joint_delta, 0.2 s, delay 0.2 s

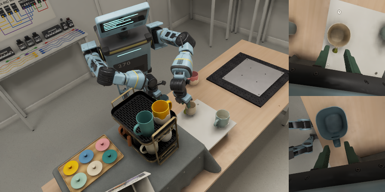R joints 122 -4 -120 100 -84 52 -7, 361 82 109, -2 11 -99, 96 27 1, 37. L joints 129 16 -125 67 -69 84 152, 592 199 228, -8 24 -97, 94 34 1, 38. Torso joints 446. Base. Camera 1426 -194 1237, -71 13 -69, 33 93 -16

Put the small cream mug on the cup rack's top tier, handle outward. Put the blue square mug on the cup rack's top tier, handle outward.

R450484446470454456509500 L436473487465482457505500 T503
